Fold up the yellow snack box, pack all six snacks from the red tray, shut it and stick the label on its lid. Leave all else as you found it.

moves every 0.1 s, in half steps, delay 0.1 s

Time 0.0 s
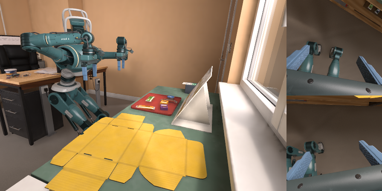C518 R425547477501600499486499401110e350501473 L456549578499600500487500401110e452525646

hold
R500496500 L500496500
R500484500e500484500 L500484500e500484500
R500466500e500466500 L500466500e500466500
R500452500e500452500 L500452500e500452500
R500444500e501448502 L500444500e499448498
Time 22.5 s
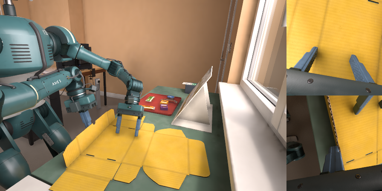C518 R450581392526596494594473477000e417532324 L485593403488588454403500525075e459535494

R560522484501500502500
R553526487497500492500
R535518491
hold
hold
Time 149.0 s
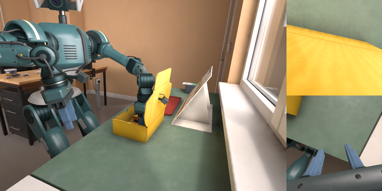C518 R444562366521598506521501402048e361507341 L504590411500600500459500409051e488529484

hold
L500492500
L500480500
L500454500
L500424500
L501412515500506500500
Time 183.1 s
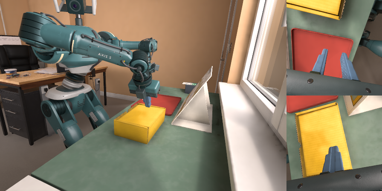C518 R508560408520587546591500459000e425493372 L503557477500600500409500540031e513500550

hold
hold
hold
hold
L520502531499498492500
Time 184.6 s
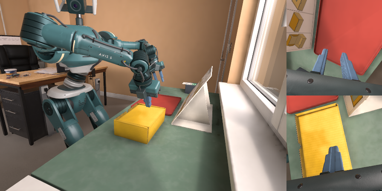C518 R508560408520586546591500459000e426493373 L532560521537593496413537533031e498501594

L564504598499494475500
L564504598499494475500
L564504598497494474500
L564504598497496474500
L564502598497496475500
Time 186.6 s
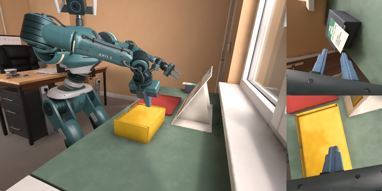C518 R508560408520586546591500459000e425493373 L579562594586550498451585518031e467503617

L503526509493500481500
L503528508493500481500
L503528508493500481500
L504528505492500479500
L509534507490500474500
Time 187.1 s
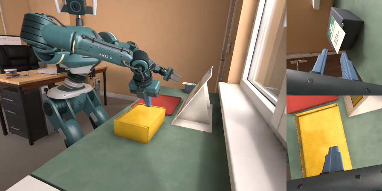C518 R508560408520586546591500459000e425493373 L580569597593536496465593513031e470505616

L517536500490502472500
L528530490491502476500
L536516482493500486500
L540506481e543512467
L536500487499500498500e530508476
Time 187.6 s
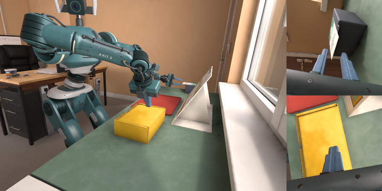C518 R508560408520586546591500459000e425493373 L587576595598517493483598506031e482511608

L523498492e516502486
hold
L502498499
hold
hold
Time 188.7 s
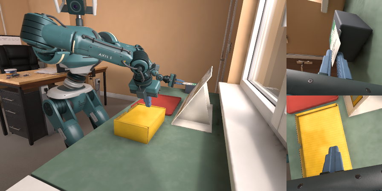C518 R508560408520586546591500459000e425493373 L591576593598516493484598507009e486512605

hold
hold
hold
hold
hold
L498492501503500508500
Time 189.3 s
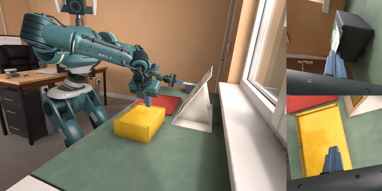C518 R508560408520586546591500459000e425493373 L591575593599515493485599506000e486512605

L497476503505500513500
L497460503508500516500
L493454505509500518500
L492452503509500518500
L491456503506500517500
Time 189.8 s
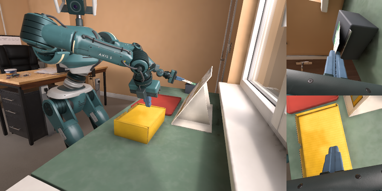C518 R508560408520586546591500459000e425493373 L590570594597525495476597510000e480507610

L489456504506500517500
L481452507505500513500
L474448510506500511500
L477462508505502507500
L491484503
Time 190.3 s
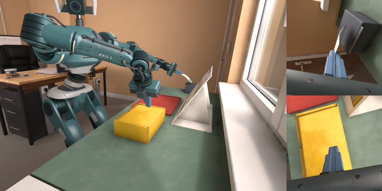C518 R508560408520586546591500459000e425493373 L586556595592539497462591515000e469505616

hold
hold
hold
B500497500
L500500500 B500491500
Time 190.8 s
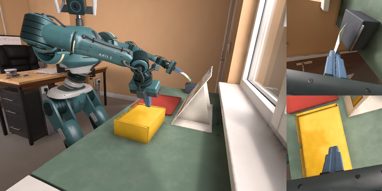C518 R508560408520586546591500459000e425493373 L585554596591540496461591516000e467504617

B500484500
B500477500
B500471500
B500467500
B500466500
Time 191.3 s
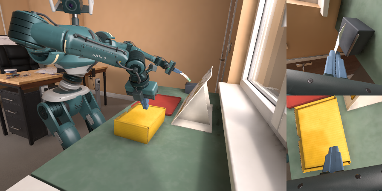C518 R504560400520587546591500459000e422493365 L581554588591540496461591516000e464504609

B500467500
B500469500
B501473500
B501478500
B500485500
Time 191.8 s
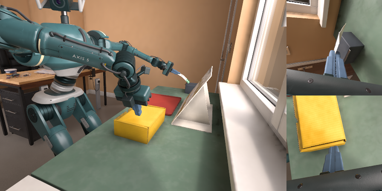C518 R498560386520586546591500459000e415493350 L575554573591540496461591516000e457504594

hold
hold
hold
hold
hold
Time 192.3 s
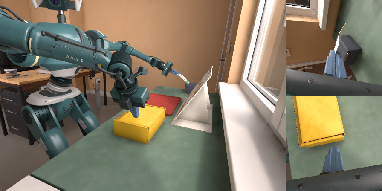C518 R496560381520586546591500459000e414493346 L573554569591540496461591516000e455504590

hold
L500500500
hold
hold
hold
R504500505 L482500468
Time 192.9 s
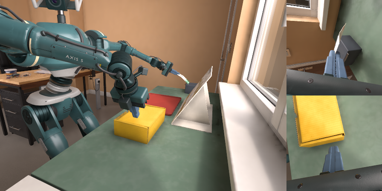C518 R496560381520586546591500459000e414493346 L573554569591540496461591516000e455504590

R508502510 L464500432
R505502509 L451500407
L447502402
L446502399
L444500395500502500500
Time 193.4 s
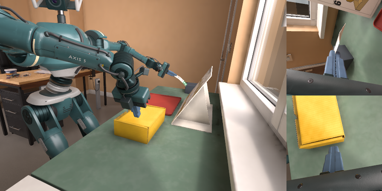C518 R497560382520586546591500459000e415493347 L562554550592540496461591516000e454504591

L444500395
L444502395
L444504395
L447502398
L445502397500502500500e571498455
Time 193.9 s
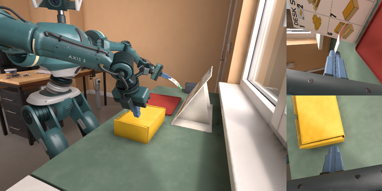C518 R497560382520586546591500459000e415493347 L548554522591540496461591517000e463505587

L444500395e578498441
L444500395e584500428
L445504397e585506418
L445502397e584508399
L445500397498500501500e575516391
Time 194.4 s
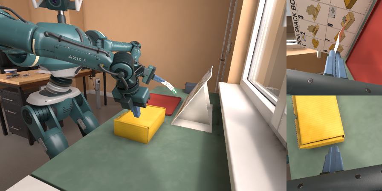C518 R497560382520586546591500459000e415493347 L533555495592540495461591517000e483505570

L444502395e567520381
L445502397e556522375
L445502397e545522368
L444502395500502500500
L445500397
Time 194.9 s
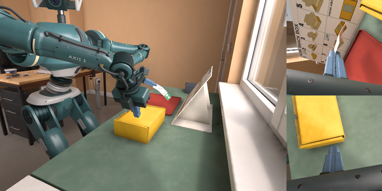C518 R497560382520586546591500459000e415493347 L519555468591540495461591516000e499510539

L445500397e503528369
L442502396e499486358
L445502397e487448349
R500500500 L445500397500502500500e473448358
L446500399e461472376
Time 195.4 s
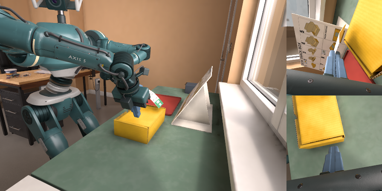C518 R497560382520586546591500459000e415493347 L505555441592539494462591517000e500510503

L449500408e458486398
L457500424e459490419
L475502456e474492454
L492500484e489496483
Le500498500
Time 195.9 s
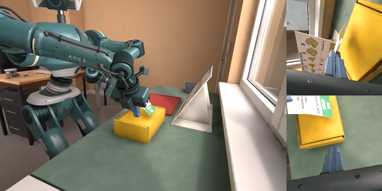C518 R497560382520586546591500459000e415493347 L494555423591540494462591517000e490505478

hold
hold
L500500500
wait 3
R501500502
hold
hold
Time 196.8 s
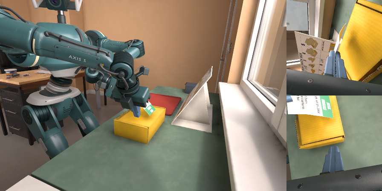C518 R497560383520586546591500459000e415493347 L495555423591540493461591517000e490505478

hold
L502514499e495492491
L504528499e494492489
L504536499e491502486
L498536501
L492534503
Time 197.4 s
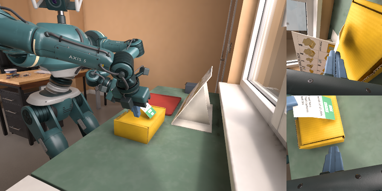C518 R497560383520586546591500459000e415493347 L495560423591540493462591517000e489504477

R501502504 L489534504
R515512529 L487532505
R528524560 L485532506
R539532584e558510536 L488532507
R544534590e563508545 L491530505
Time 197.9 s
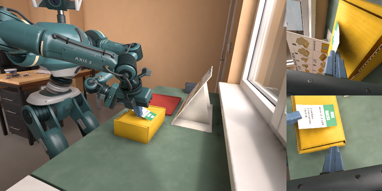C518 R500562389520586546591500459000e419494349 L492569424591540493462591517000e488510475

R539532584 L495520504
R532530576
R524526559
R520524544
R510528522
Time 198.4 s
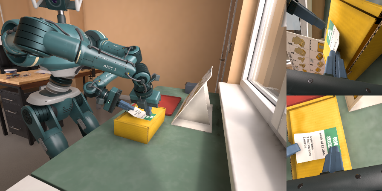C518 R510570409520587546591500459000e433498360 L491573425591540493462591517000e487513474

R503528508e507510508
R500520500
hold
hold
L497502499501500502514
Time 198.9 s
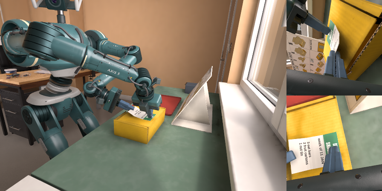C518 R511574411521586546591500459000e435500362 L491573425592540493462591517000e487513474

L497502499501500502512
hold
L502500499
hold
hold
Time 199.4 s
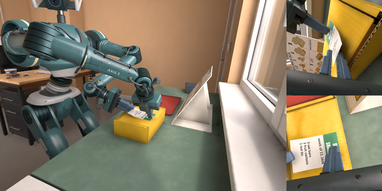C518 R511574411521586546591500459000e435500362 L491573424591540493461591517012e487513474

L499500503
L484496508
L468492516e492500490
L461494521498504501500e490486484
L463498526496510501500e496472489
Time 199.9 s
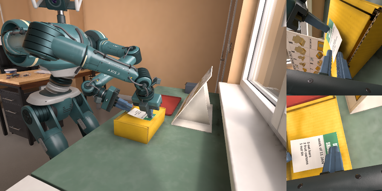C518 R511574411521586546591500459000e435500362 L487572426591540493461591517012e486513474

L473504531491520503500e509474507
L483510536487528505500
L490516538488532507500
L492522535488530507500
L499538526491518505500
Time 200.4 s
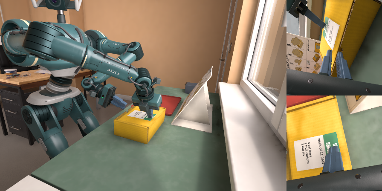C518 R511574411521586546591500459000e435500362 L481573435587542472462591517012e489508477

L511552517
L523542504500502500500
L526522497
L519508493
L508504497
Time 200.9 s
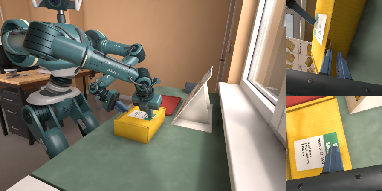C518 R511574411521586546591500459000e435500362 L483582438583542463462591517012e491511481

hold
hold
R486510507
R473508512
R461508516
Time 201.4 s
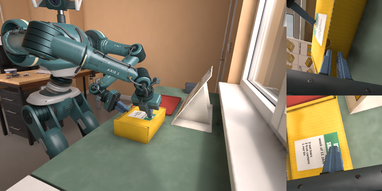C518 R510574412522586546591499459000e435499362 L484582438583542463462591517012e491511481

R458508518
R458508518
R456508518
R456508518e488482492
R456508518 Le498494494
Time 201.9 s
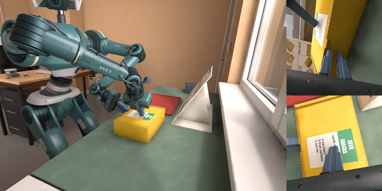C518 R501574416521586546591499459000e431496358 L484582438583542463461591517012e491511481

R456508518
R454508519
R454508519
R456508518500498504500
R471508513
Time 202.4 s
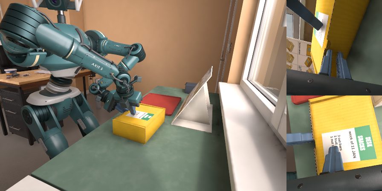C518 R492575420522586546591499459000e427491356 L484582438583542463461591517012e491510480

hold
hold
R494506502
hold
R496502501501500502540 L498498501501500502540
R497474497501500502540e493480498 L479486512504500511540
